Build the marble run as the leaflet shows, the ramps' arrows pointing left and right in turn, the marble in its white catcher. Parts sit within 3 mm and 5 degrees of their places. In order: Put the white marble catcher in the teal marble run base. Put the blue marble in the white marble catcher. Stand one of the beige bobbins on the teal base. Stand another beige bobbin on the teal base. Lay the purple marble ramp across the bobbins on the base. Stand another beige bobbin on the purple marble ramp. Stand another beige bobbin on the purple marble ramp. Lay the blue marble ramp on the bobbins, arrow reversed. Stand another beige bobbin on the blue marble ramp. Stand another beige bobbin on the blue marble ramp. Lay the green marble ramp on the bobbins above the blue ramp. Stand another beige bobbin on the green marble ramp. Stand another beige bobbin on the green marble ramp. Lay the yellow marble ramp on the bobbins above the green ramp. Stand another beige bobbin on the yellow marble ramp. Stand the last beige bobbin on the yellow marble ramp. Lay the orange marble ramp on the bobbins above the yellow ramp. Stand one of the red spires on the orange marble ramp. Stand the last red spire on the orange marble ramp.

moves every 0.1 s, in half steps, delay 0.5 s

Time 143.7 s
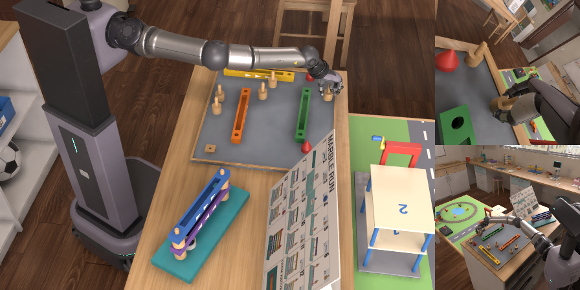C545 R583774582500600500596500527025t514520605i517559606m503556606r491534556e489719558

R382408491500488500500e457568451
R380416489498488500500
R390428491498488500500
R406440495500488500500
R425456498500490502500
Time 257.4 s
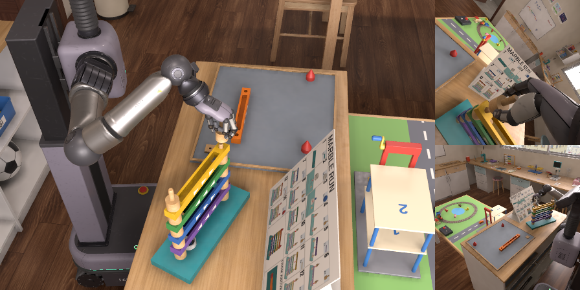C545 R494717474501600502594499466024t514521605i519559607m504556605r491534556e411713458

hold
R500500502
R498502502
R498506502
R500510502
R500512502
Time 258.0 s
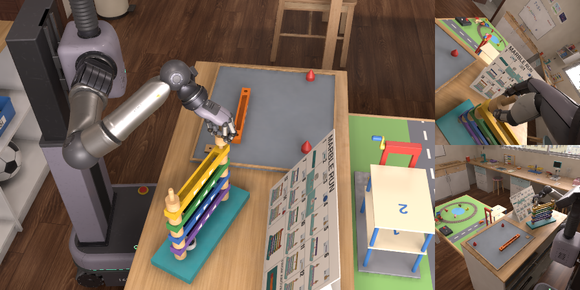C545 R494719473502600502594499466024t514521605i519559607m504556605r491534556e410714458

R500512502
R500512500
R502512500
R502512500
R502510502
R500506502
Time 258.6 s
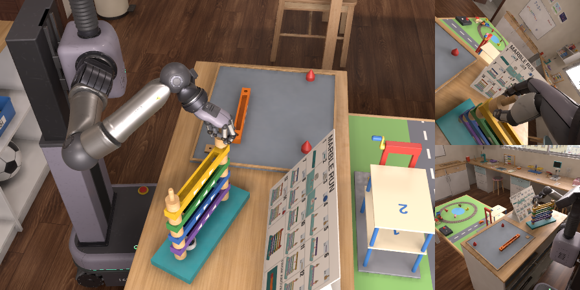C545 R493721473502600502594499466024t514521605i519559607m504556605r491534556e410716457

hold
hold
hold
Rt499502500i500495499m500499500
Rt500501500i500499500m500499500
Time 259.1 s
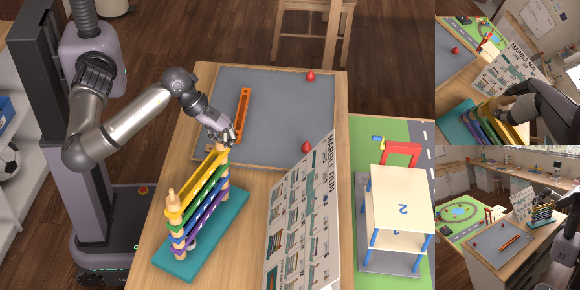C545 R494724473502600502594499466024t514521605i519559607m504556605r491534556e409717457

Rt500499500i500501500m500501500
Rt500499500i499503500m500503500
Rt500498500i499504500m500504500
R502498502t500495499i500508499m500506500
R499482504t500492499i501508499m501508500
R499462504t499495500i501505499
R499436504i501501499m501504500
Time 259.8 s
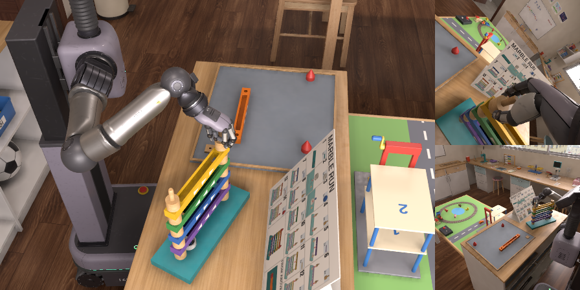C545 R493724473502600502594499466029t514518605i519561607m503558605r491534556e409717457

R501424508t499500500m501501500
R505440531500498500500i501499500
R511468560500496500500
R517510594500494500500
R520542619500494500500i500499500
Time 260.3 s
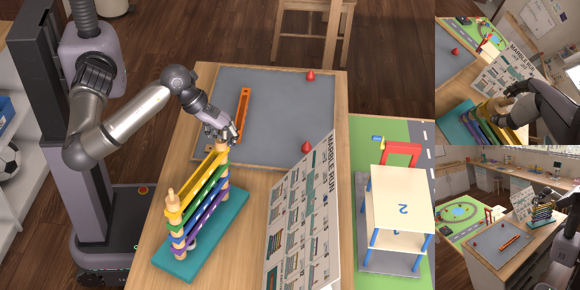C545 R494719473502600502594499466044t513511605i519569606m504567606r491534556e410714458

R521566633500492502500
R523574637500492500500
R522578639498492500500e557470523
R522580639500492500500
R522580639500490500500
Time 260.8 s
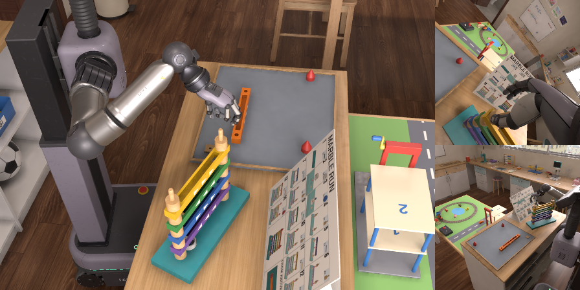C545 R496714487502600502595499469043t513512605i520568606m505567606r491534556e416706459

R524580640500490500500
R522578639500492500500
R522578639500492500500e601472579
R522578639500492500500e603482591
R523580635500492500500e600494599
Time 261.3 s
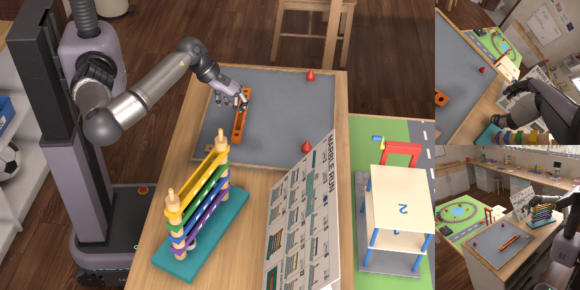C545 R501731516501600501597499474043t513512605i520567605m505567606r491534556e428699465

R519578623500492500500e588504597
R516574606500494500500e573514589
R510566577500494500500
R507560548
R502544523
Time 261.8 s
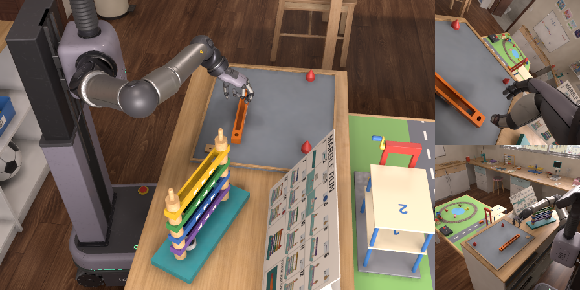C545 R506748546500600500598500480043t513512605i520567605m505567606r491534556e450692483

R500526510
R500512502
hold
R498500500
hold
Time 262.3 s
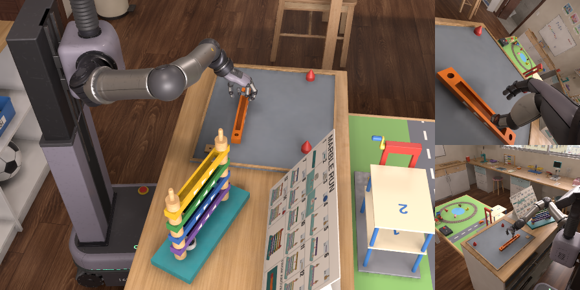C545 R509763562500600500599500484043t513512605i520567605m505567606r491534556e461696497

hold
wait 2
R498498502
hold
hold
R498516500
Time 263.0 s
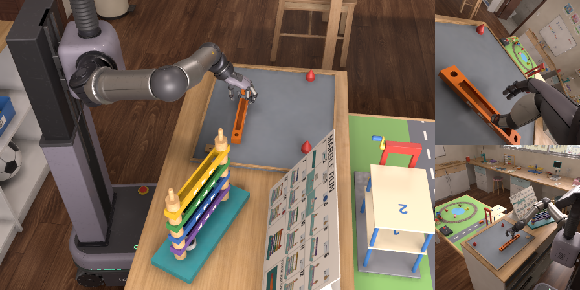C545 R509765562500600500599500484043t513512605i520567605m505567606r491534556e461696497

R498536500
R500558500
R500566502e517536509
R500562502e515538506
R498548502
R498530502
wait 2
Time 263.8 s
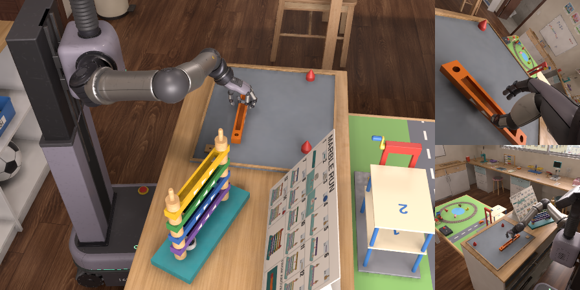C545 R509773562500600500599500484043t513512605i520567605m505567606r491534556e463700498

hold
hold
Rt501512500i498492500m498492500
hold
Rt501510500i498492500m499491500
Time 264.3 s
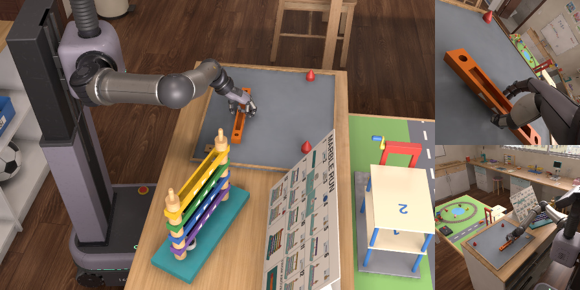C545 R509780562500600500599500484043t513512605i520567605m505567606r491534556e465704499

Rt501507500i499493500m500493500
Rt501509499i499492500m500491499
Rt502513498i500491499m500490498
Rt501515497i500491499
Rt501516496i500491498
hold
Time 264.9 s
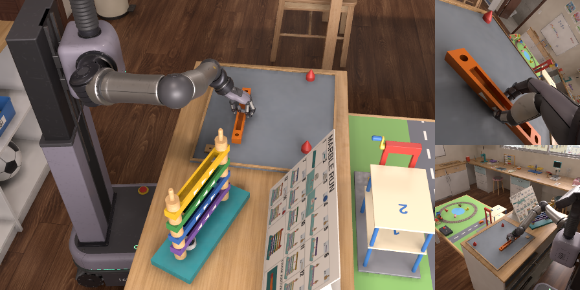C545 R509779562500600500599500484027t513520605i518559606m503559606r491534556e465704499

Rt500517496
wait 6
R500484502
R500464502
R498432500
R495408491500502500500
R491388468500504500500e460450459
R483378443498506500500e443454436
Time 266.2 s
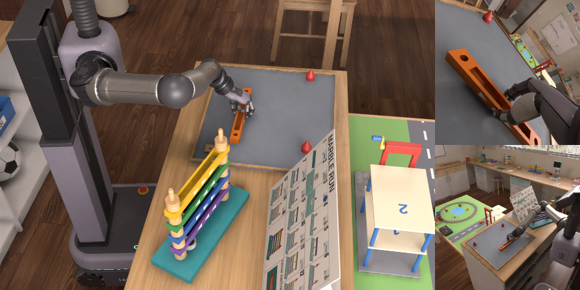C545 R509779562500600500599500484025t514520606i518557607m503557607r491534556e465704499

R477376417498506500500
R471380400500508500500
R469384392500508500500
R469386390500510500500
R469388388500510502500e410508427
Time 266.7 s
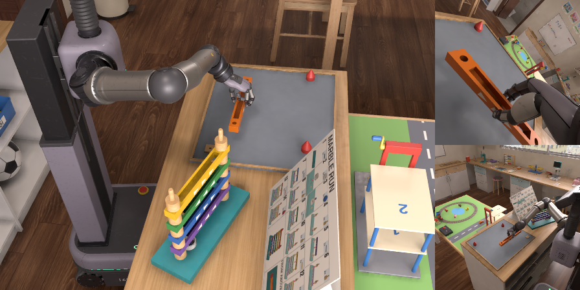C545 R508760557500600500598500482025t514520606i518557607m503557607r491534556e458695493

R470390386500510502500e415518436
R468394382498510502500e420526443
R467400377498510500500
R466406373498512500500
R464412369500512500500
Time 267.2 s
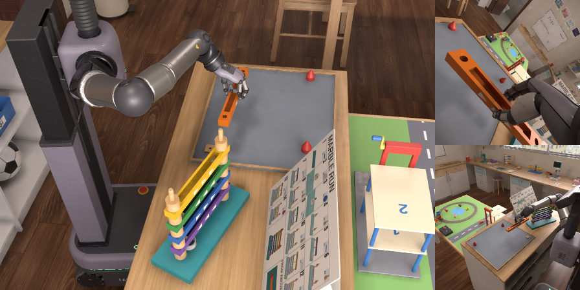C545 R502735534500600500597500476025t514520606i518557607m503557607r491534556e439691474

R463422362500512500500
R462432358498512502500
R462446354498514502500
R461456352498514502500
R461466350498514500500
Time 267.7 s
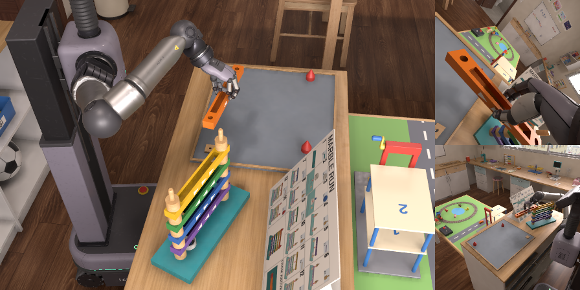C545 R495714507500600500595500468025t514520606i518557607m503557607r491534556e422697464

R463472352498514500500
R467480367498512500500
R472490386500510502500
R477502413498508502500
R483512439498506502500
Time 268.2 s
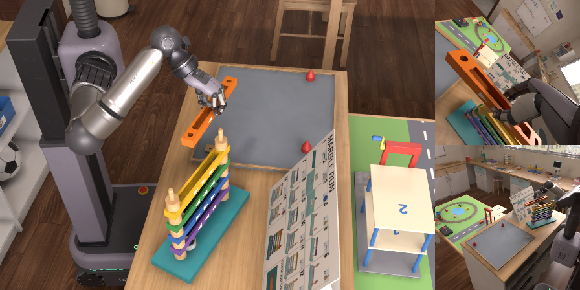C545 R486702475500600500592500460025t514520606i518557607m503557607r491534556e413706459

R491522466498504500500
R496526485
R499520496
hold
hold
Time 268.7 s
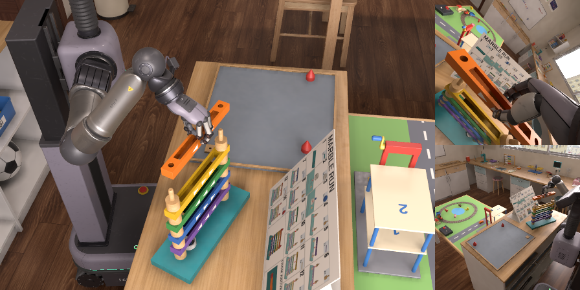C545 R480701452500600500589500454025t514520606i518557607m503557607r491534556e409712458

hold
hold
hold
R501498504
hold
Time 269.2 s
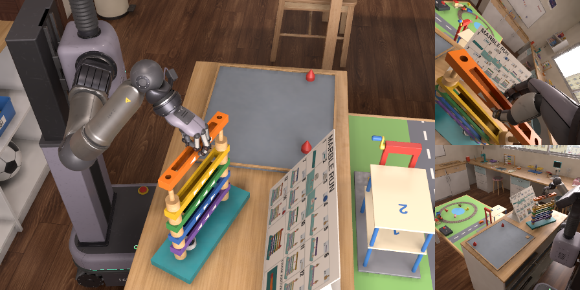C545 R480705449500600500588500453025t514520606i518557607m503557607r491534556e408715457

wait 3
R502506502502502498500
R502516502
R502520502
R500516502
hold
R500502502
hold
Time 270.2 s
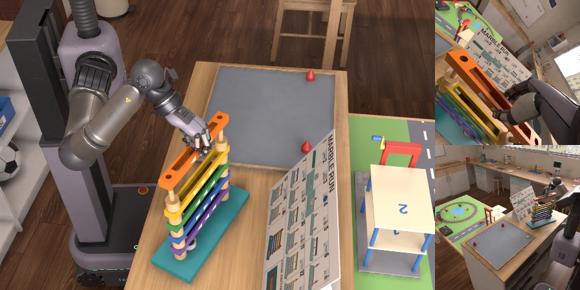C545 R480705450501600501588500453025t514520606i518557607m503557607r491534556e408716457

hold
R500500502502500500500
R500502502
R500506500
R500508502
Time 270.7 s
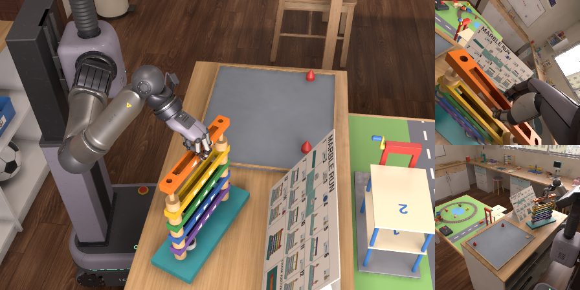C545 R480708450501600501588500452025t514520606i518557607m503557607r491534556e407718457

R500510502
R499512504
R500512502
R500512502
R500512502
R500512502e490508498
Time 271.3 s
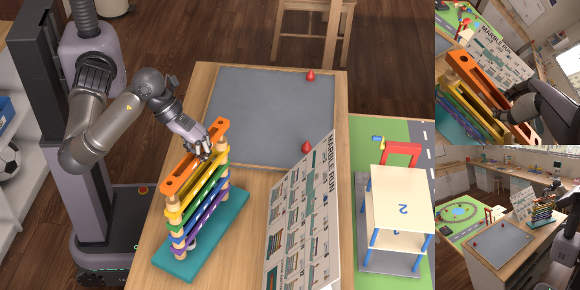C545 R480710449501600502588500452025t514520606i518557607m503557607r491534556e407719457

R500512502e490506498
R500512502e486506498
R500514502500498498500e492508501
R502512502
R502512502
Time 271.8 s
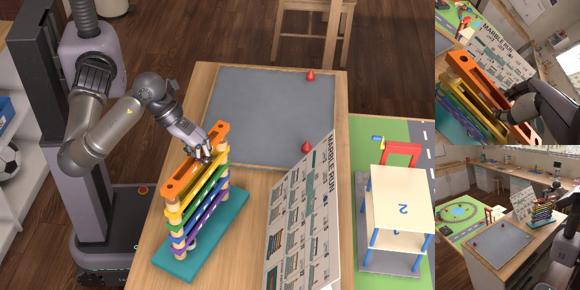C545 R480713449501600502588500452025t514520606i518557607m503557607r491534556e406721457

R502512502
R500512502
R500512502
R500512502
hold
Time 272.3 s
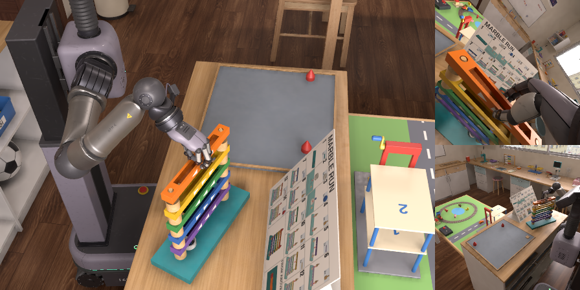C545 R480716449501600502588500453025t514520606i518557607m503557607r491534556e404722457

hold
R500498502
hold
hold
hold
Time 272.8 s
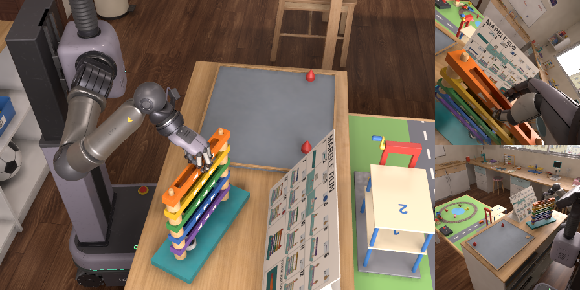C545 R480718449502600502588499453025t514520606i518557607m503557607r491534556e403724457

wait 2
Rt499504499i500494498m500494498
Rt500501500i500498500m500498500
Rt500499500i500501500m500501500
Rt500499500i500503500m500503500
Rt500498500i499504500m500504500
R502496502t500497500i499505500m500505500
R502482502t500492499i500510499m501510499
R503466507t499495499i502507499m502507499
R512452524m502504499
